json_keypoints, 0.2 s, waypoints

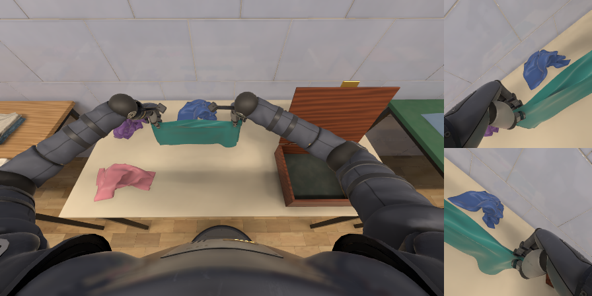R 584 -55 188, 0 0 -100, 100 2 0, 0, tips 14 38 123, 22 48 125, 3 49 124, -13 47 122, -28 49 109. L 578 276 188, 0 0 -100, -100 -1 0, 0, tips 15 -37 125, 22 -52 126, 2 -51 125, -13 -48 122, -27 -49 109. Base. Head 0 57. Camera 120 0 707, 54 0 -84, 0 -100 0
{"right": {"points": [585.0, -55.8, 308.5, 574.5, -55.4, 188.5, 594.5, -55.1, 188.4], "thumb": [13.8, 38.0, 123.5], "index": [21.6, 47.8, 124.8], "middle": [3.3, 48.8, 124.1], "ring": [-12.6, 47.1, 121.9], "little": [-27.7, 48.9, 109.5]}, "left": {"points": [578.4, 277.0, 308.2, 568.1, 276.3, 188.2, 588.1, 276.5, 188.2], "thumb": [15.2, -36.7, 124.8], "index": [21.6, -51.8, 126.1], "middle": [2.2, -50.5, 125.4], "ring": [-12.9, -47.8, 122.1], "little": [-27.3, -48.7, 108.8]}, "base": [0.0, 0.0, 0.000], "head": [-0.001, 0.999]}

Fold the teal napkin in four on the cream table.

{"right": {"points": [583.6, -56.8, 305.2, 573.1, -56.6, 185.3, 593.1, -56.3, 185.2], "thumb": [19.4, 70.7, 106.6], "index": [18.2, 28.8, 114.5], "middle": [4.5, 41.2, 120.1], "ring": [-12.6, 47.8, 121.9], "little": [-27.6, 49.4, 109.5]}, "left": {"points": [577.4, 278.1, 305.7, 567.1, 277.6, 185.7, 587.1, 277.9, 185.6], "thumb": [19.7, -73.0, 106.8], "index": [19.1, -31.6, 116.8], "middle": [4.7, -41.0, 120.2], "ring": [-12.8, -48.4, 121.9], "little": [-27.9, -49.5, 109.7]}, "head": [0.009, 1.002]}
